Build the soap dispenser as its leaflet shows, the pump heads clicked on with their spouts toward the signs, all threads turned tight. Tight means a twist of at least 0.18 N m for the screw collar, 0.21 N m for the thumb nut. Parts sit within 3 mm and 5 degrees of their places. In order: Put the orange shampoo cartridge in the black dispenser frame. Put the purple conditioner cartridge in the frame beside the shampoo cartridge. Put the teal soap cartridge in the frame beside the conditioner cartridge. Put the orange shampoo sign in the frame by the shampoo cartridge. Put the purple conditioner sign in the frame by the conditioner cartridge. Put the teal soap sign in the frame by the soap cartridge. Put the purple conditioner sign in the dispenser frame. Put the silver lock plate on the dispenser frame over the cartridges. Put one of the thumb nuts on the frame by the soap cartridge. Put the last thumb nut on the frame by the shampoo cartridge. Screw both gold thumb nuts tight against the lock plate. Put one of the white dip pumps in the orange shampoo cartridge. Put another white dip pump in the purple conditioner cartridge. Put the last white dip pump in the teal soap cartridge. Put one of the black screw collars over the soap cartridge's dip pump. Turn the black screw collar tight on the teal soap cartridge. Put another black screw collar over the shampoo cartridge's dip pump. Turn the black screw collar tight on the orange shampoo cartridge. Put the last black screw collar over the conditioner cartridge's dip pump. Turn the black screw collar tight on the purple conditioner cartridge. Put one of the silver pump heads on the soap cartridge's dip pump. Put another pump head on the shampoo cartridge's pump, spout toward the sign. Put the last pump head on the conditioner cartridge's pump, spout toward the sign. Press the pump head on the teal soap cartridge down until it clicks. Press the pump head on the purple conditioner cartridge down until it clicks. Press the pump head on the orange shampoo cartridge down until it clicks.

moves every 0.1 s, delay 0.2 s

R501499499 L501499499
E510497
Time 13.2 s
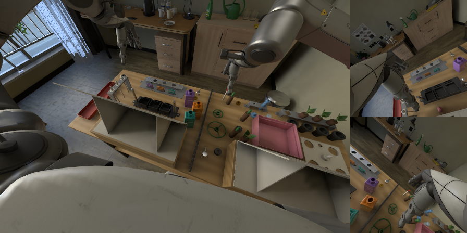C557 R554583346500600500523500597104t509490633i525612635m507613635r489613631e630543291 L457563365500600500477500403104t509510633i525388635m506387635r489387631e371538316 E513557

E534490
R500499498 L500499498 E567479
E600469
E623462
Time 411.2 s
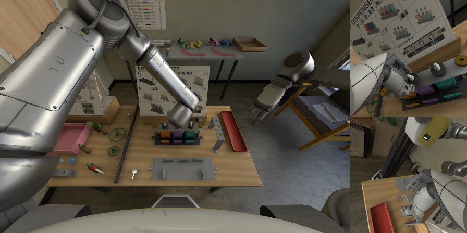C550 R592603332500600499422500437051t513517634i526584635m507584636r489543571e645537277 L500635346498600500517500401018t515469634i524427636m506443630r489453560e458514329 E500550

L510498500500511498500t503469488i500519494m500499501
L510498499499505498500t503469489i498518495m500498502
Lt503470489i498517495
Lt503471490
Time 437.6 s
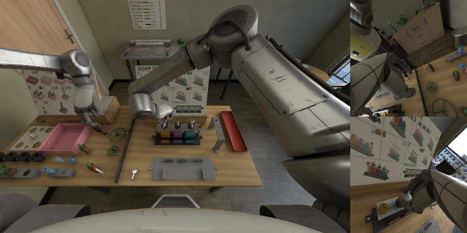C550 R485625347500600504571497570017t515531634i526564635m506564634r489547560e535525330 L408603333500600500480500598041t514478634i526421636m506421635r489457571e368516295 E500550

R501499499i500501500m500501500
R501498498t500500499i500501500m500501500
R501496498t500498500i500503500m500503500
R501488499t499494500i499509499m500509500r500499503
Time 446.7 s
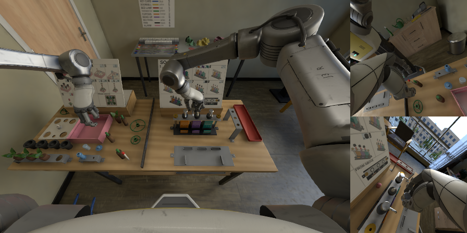C550 R525611357499600500600501496017t516534634i526569635m506567635r489547560e569525331 L408603332500600500480500598041t514478634i526421636m506421635r489457571e368516294 E500550

R511532508501500500500t502525491
R502533501t502524491
R500521499t502524491
R500509498t502524491
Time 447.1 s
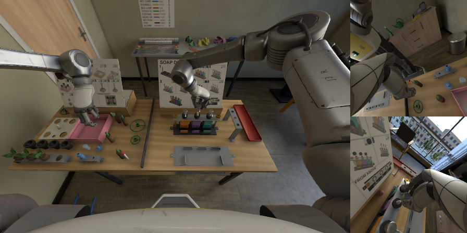C550 R533618364500600499600500497017t516535634i526569635m507567635r489547560e574527331 L407603333500600500480500598041t514478634i526421636m506421635r489457571e368516294 E500550

Rt502524491
Rt502524491
Rt502524491
R501500499t502524491
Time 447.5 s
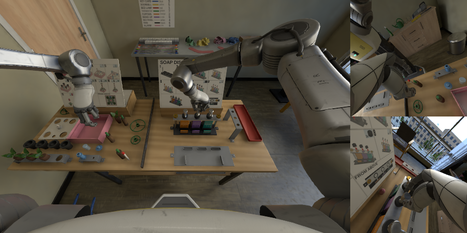C550 R533622364500600500600500497017t516535634i526568635m507567635r489547560e574531332 L407603332500600500480500598041t514478634i526421636m506421635r489457571e368516294 E500550

Rt502524491
Rt502524491
Rt502524491
R501499498500500499500t502527489i497486495m499486494
R501499497499500498500t502528489i497485495
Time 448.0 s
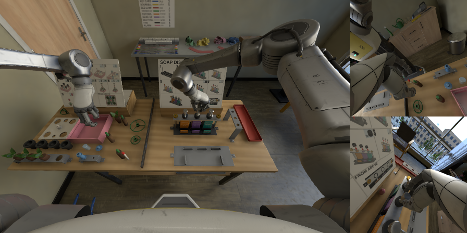C550 R533622364500600500600500497017t516535634i526568635m507567635r489547560e574531332 L407603332500600500480500598041t514478634i526421636m506421635r489457571e368516294 E500550

R500501497499500498500t502528489
R501504498t502528489
R501507498t502528489
R501508499t502528489
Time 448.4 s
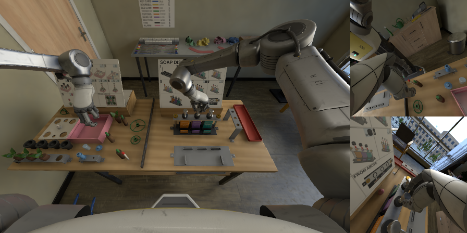C550 R533623363502600499600498497017t516535634i526569635m507567635r489547560e573531332 L407603332500600500480500598041t514478634i526421636m506421635r489457571e368516294 E500550

R501507499t502528489
R501508498t502528489
R501508499t502528489
R501508499t502528489m499486494
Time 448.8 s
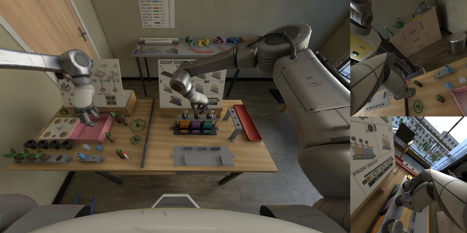C550 R533625364502600499600498497017t516535634i526569635m507567635r489547560e572533333 L407603333500600500480500598041t514478634i526421636m506421635r489457571e368516294 E500550

R501508499499500500500t502528489
Rt503529488i498486495
Rt503529488
R502507499500499500500t503529488
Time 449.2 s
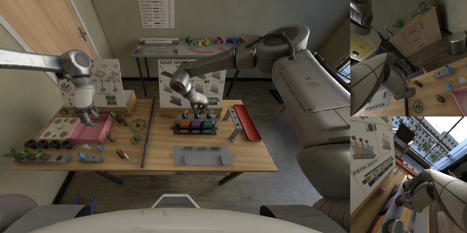C550 R533625364502600499600498497017t516535634i526569635m507567635r489547560e572534333 L408603333500600500480500598041t514478634i526421636m506421635r489457571e368516295 E500550

R502505499500497500500t503528488
R502504499499495501500t503528488
R502503499499495501500t503528488
R501503499500496500500t503528488
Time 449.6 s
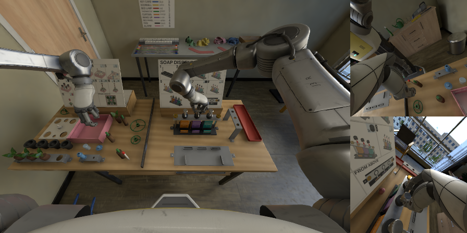C550 R533625364503600499600497500016t516535633i526569635m507567635r489547560e572534333 L408603333500600500480500598041t514478634i526421636m506421635r489457571e368516295 E500550

R501503498500498500500t503528488
Rt503528489
R501503499t503528489
Rt503528489
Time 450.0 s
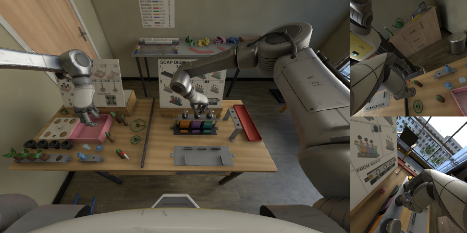C550 R533625364503600499600497504017t516535633i526569635m507567635r489547560e572533333 L407603333500600500480500598041t514478634i526421636m506421635r489457571e368516294 E500550

R501502499t501515495i499493498m500493497
R501501499t500501500i500500501m500499500
R501500499t500499500i500501500m500501500
R501499499
R500498498t500500499i500501499m500501499
R500498498i500501500m500501500
R501492499t499496500i500505500m500505500
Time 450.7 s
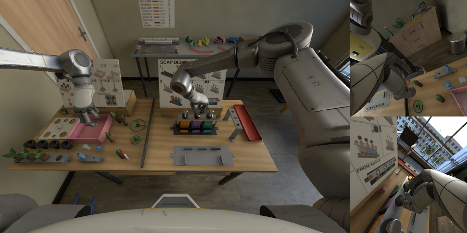C550 R533625364502600498600498504021t516533634i527570635m507568635r489547560e572532332 L407603333500600500480500598041t514478634i526421636m506421635r489457571e368516294 E500550

R501482499t498490500i499510500m500511500r500498505
R501478498t498490501m500510500
R502482498i499505500r500499506
R501488499i500500501m500501501r500499506
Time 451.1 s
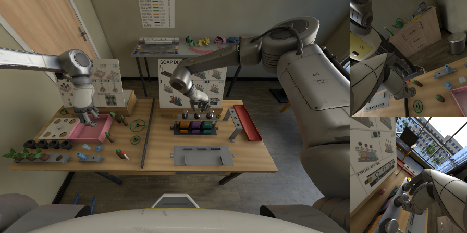C550 R532620363502600498600498504034t515527633i526577635m507576635r489546562e573530332 L407603332500600500480500598041t514478634i526421636m506421635r489457571e368516293 E500550

R501494499i500499500r500499505
Ri500499500r500498504
R501500499
hold
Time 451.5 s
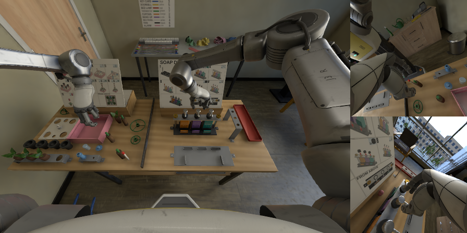C550 R533616363502600498600498504041t514522634i526579635m507579635r489544569e574527331 L407603333500600500480500598041t514478634i526421636m506421635r489457571e368516294 E500550

Rr500500501
Rt500501500i500501500
Rt501508501i501512501m500505501r500500502
Rt506537496i502535496m500528503r500499517
Rt512562483i503559482m499555497r497527551
Rt514568471i502557475m498570481r493583551
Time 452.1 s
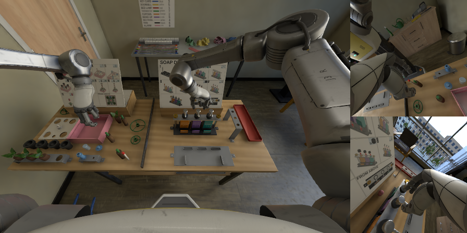C550 R533616363502600498600498504042t514526635i526586636m507582636r489543572e574527331 L407603332500600500480500598041t514478634i526421636m506421635r489457571e368516294 E500550

Rt511549471i501540474m498556474r493606520
Rt506524482m498527483r495588483
Rt502508493i499504496m499511491r499532484
Rt500501498i496492509m499496504r500507494
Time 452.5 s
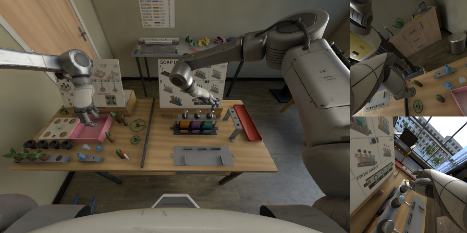C550 R533616363502600498600498504040t529597608i529650610m505657618r482632624e574527331 L407603332500600500480500598041t514478634i526421636m506421635r489457571e368516294 E500550

Rt498488499i490458528m499455520r501473516
Rt496469493i491424530m500404505r504427513
Rt494453485i494416517m502398465r507400477
Rt495457484i499441502m503434446r506422449
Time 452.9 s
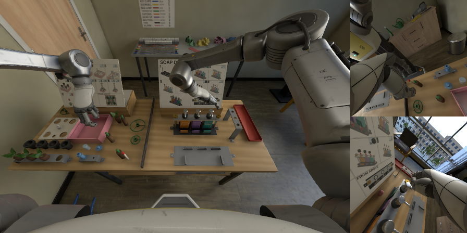C550 R533616363502600498600498504019t529597603i522629627m504635631r482636621e574527331 L407603332500600500480500598041t514478634i526421636m506421635r489457571e368516294 E500550

Rt498479486i501470497m502478459r504466448
Rt499493495i500491498
Rt500496498i500496499m500499496r500500491
R503499499501499500500i500495499
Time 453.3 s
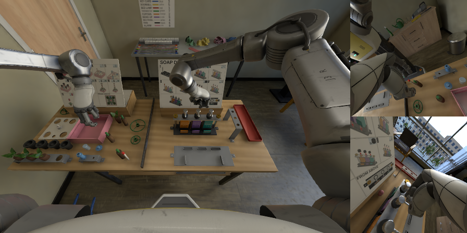C550 R533616363502600498600498504000t523551589i518558636m506547583r489543576e574527331 L407603332500600500480500598041t514478634i526421636m506421635r489457571e368516294 E500550

R511498498504495496500i501495499
R520498497507491490500
R530498496509486485500
R534498496510484482500
